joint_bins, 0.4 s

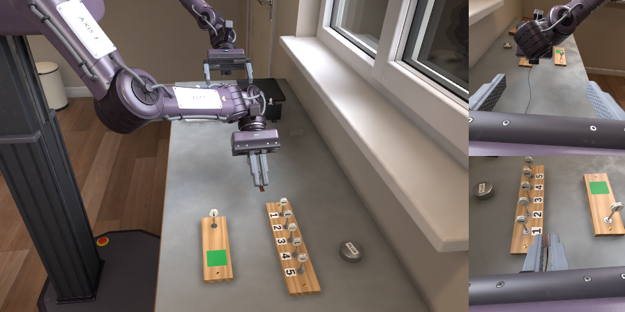R joints 32 19 -66 70 5 -110 -52, 486 -227 75, 4 -79 -62, -100 -6 1, 9. L joints 57 59 -95 95 -13 44 -137, 442 82 208, 1 -96 -27, -100 -1 1, 110. Torso joints 846. Camera 353 -861 577, 9 83 -56, 99 -11 0

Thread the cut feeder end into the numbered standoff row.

127 155 156 132 120 144 112 0 128 128 128 128 128 128 128 255 128
